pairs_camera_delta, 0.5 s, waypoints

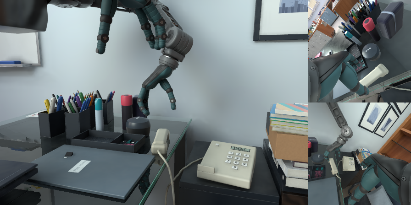R -50 -115 466, 4 95 32, 86 -20 48, 96, tips 15 -12 123, 21 106 124, 4 106 125, -13 107 122. L 19 20 764, 21 98 -4, 96 -21 -18, 72, tips 15 -3 125, 21 -91 126, 4 -89 125, -12 -91 121. Base. Camera 1042, 0 -98 -19

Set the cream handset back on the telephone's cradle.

R: position x=+0 y=+0 z=+0 | L: position x=+0 y=+23 z=+2 rotation rx=-0.2 ry=-0.1 rz=-0.3 grip=-15 thumb thumb_x=+0 thumb_y=-14 thumb_z=+0 index index_x=+0 index_y=+7 index_z=+0 middle middle_x=+0 middle_y=+4 middle_z=+0 ring ring_x=+0 ring_y=+1 ring_z=+0 | base forward=+0 left=+0 turn_left=+0.0
